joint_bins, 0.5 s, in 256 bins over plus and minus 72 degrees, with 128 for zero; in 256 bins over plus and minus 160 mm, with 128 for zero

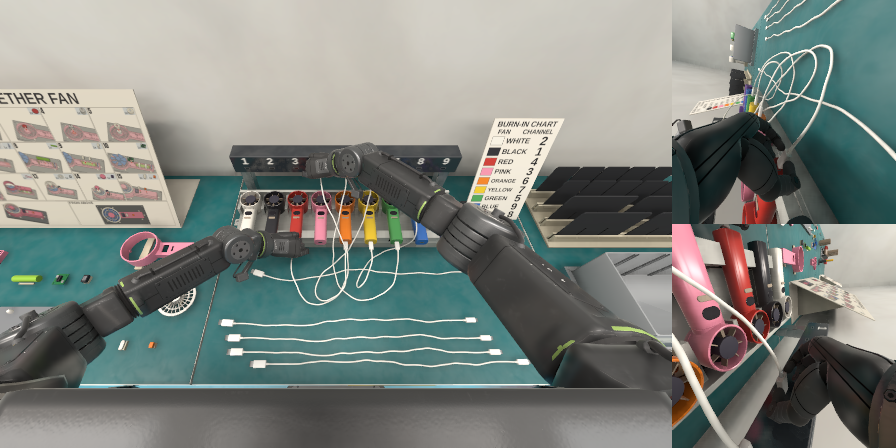R joints 57 6 -65 51 68 -33 -80, 675 46 141, 69 1 -73, -8 100 -6, 13, tips 14 21 90, 14 58 92, 5 37 62, -8 34 55, -18 33 50. L joints 27 43 -59 94 67 -31 -76, 484 116 42, 54 -5 -84, 9 100 0, 9, tips 15 -24 90, 15 -55 92, 6 -36 60, -9 -34 53, -18 -33 48. Torso joints 817. Base. Head 0 56. Camera 126 1 695, 56 0 -83, 0 -100 0

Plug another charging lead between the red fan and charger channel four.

128 128 128 128 128 128 128 43 128 128 128 128 128 128 128 128 128 128 128 128 128 128 128 123 129 129 130 120 138 126 30 128 128 128 128 128 128 128 128 129 128 128 129 128 128 128 128 128 128 128 128 128
